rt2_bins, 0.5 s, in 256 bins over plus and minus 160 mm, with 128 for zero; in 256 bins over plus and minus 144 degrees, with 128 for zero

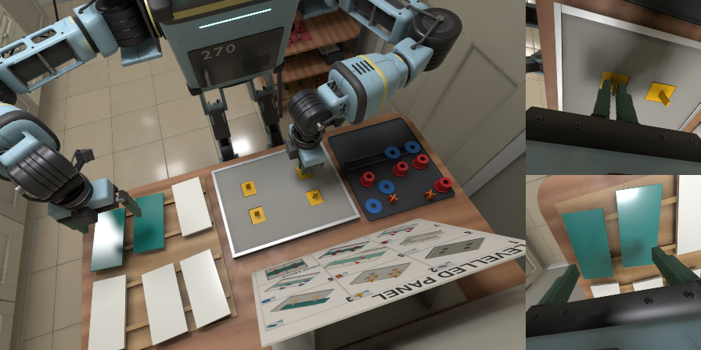R 464 -402 107, 1 0 -100, 2 100 0, 110. L 446 69 38, 1 0 -100, 100 -1 1, 10. Base. Camera 811 -108 701, -50 9 -86, 30 95 -7

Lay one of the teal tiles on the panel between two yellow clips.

0 125 119 121 128 128 127 0 127 129 136 128 128 128 224 128 128 128
